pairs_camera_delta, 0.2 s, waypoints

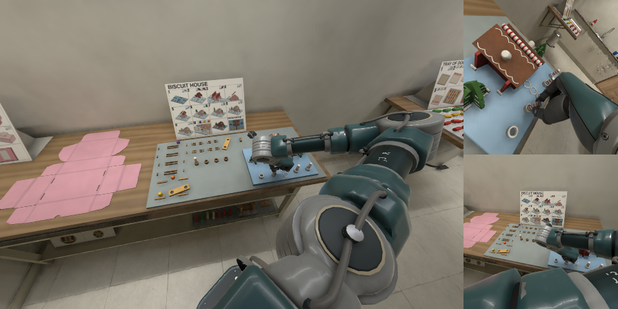R 198 61 677, 5 64 77, 90 -35 24, 2, tips 16 32 125, 16 54 126, 6 44 65, -10 42 58, -22 41 53. Base. Head -43 49. Camera 631, 0 -66 -75

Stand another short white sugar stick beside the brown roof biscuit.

position x=+0 y=+4 z=+5 grip=-2 thumb thumb_x=+1 thumb_y=+8 thumb_z=-2 index index_x=+1 index_y=-8 index_z=-2 middle middle_x=+0 middle_y=+0 middle_z=+0 ring ring_x=+0 ring_y=+0 ring_z=+0 little little_x=+0 little_y=+0 little_z=+0 | head pan=+0.1 tilt=+0.0
